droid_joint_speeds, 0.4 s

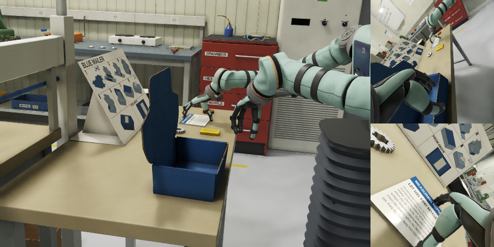R joints 47 43 -37 79 47 -76 63, 629 -293 806, 2 -13 -99, 99 -10 4, 81, tips 13 -20 98, 18 94 101, 3 94 102. L joints 28 81 -19 122 106 -67 9, 430 270 942, 1 0 -100, -64 77 -1, 40, tips 12 -13 105, 18 -66 105, 3 -66 105. Torso joints 231. Base. Camera 434 1262 1255, 15 -95 -29, -98 -17 4

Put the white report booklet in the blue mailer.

[-0.47, 0.25, 0.07, 0.93, 0.00, -0.36, 0.39, 0.00, -0.001, 0.006, 0.001, 0.000, -0.004, 0.002, 0.000, -0.003, 0.001, 0.01, 0.00, 0.00, 0.00, 0.00, 0.00, 0.01, 0.50, 0.000, 0.000, 0.000, 0.000, 0.000, 0.000, 0.000, 0.000, 0.000, 0.000, 0.000, 0.000, 0.000]
